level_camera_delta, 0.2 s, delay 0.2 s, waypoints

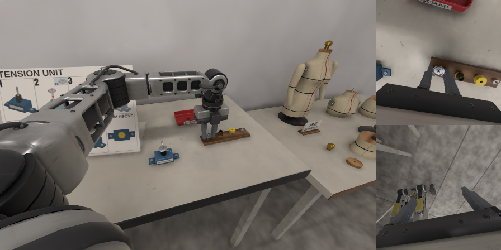R 445 249 -101, 0 100 0, 79 0 -61, 110. L 79 364 443, -1 100 0, 96 1 26, 27. Base. Head 38 36. Camera 397, 0 58 81, 100 0 0

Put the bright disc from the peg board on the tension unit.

R500500499 L500477500500501500492 B500500500 E499500
